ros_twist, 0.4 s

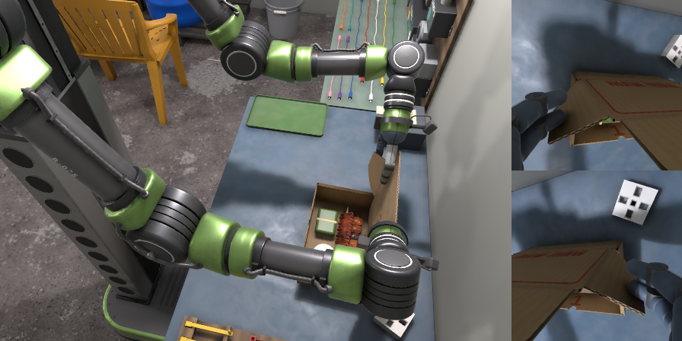R 624 -139 966, 4 27 -96, -8 -96 -27, 60, tips 0 -38 145, 12 38 147, -12 39 147. L 634 97 967, 2 -27 -96, -1 -96 27, 59, tips 0 38 145, 12 -37 146, -12 -39 147. Base. Camera 497 -505 1684, -17 59 -79, 97 23 -4

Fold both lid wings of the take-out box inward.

right_twist: {linear: {x: -0.014, y: 0.056, z: -0.002}, angular: {x: -0.13, y: -0.09, z: -0.55}}
right_gripper: {position: 0.061}
right_thumb: {thumb_x: 0.000, thumb_y: -0.002, thumb_z: 0.002}
right_index: {index_x: 0.000, index_y: 0.000, index_z: 0.000}
right_middle: {middle_x: 0.000, middle_y: -0.002, middle_z: -0.002}
left_twist: {linear: {x: -0.020, y: -0.052, z: -0.001}, angular: {x: 0.10, y: -0.11, z: 0.56}}
left_gripper: {position: 0.059}
left_thumb: {thumb_x: 0.000, thumb_y: 0.000, thumb_z: 0.000}
left_index: {index_x: 0.000, index_y: 0.000, index_z: 0.000}
left_middle: {middle_x: 0.000, middle_y: 0.000, middle_z: 0.000}
cmd_vel: {linear: {x: 0.000, y: 0.000}, angular: {z: 0.000}}
